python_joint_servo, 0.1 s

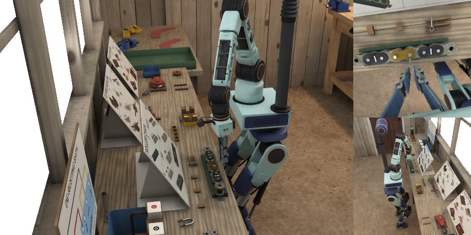R joints -50 24 10 121 -2 37 52, 219 345 77, -7 -1 -100, 15 -99 -1, 12. Torso joints 377. Base. Camera 523 1754 1007, -7 -88 -46, -99 10 -3
arm.servo_j([-0.871, 0.428, 0.182, 2.120, -0.028, 0.641, 0.912])
arm.gripper.move(0.012)
torso.move(0.377)
base.move(0.000, 0.000, 0.000)

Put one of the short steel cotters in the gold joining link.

arm.servo_j([-0.863, 0.432, 0.181, 2.113, -0.032, 0.643, 0.898])
arm.gripper.move(0.009)
